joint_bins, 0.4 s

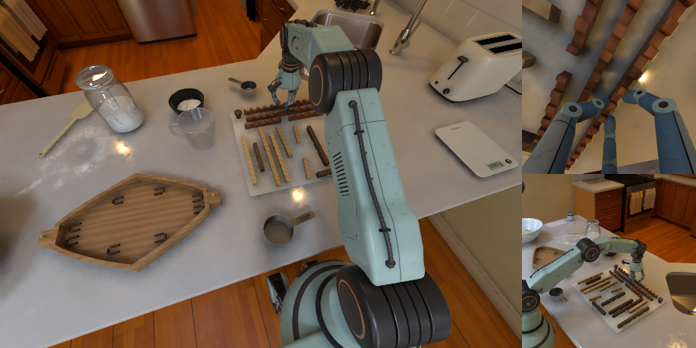R joints 9 52 49 1 71 -6, 650 -104 32, 0 -1 -100, 100 -5 0, 28, tips 0 -7 146, 24 16 147, -25 16 147. Torso joints 276. Base. Camera 37 190 596, 49 -15 -86, -30 -96 0

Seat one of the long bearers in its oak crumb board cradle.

127 116 117 128 151 129 23 128 128 128 128 128 128 128 128 128 128 128 128 128
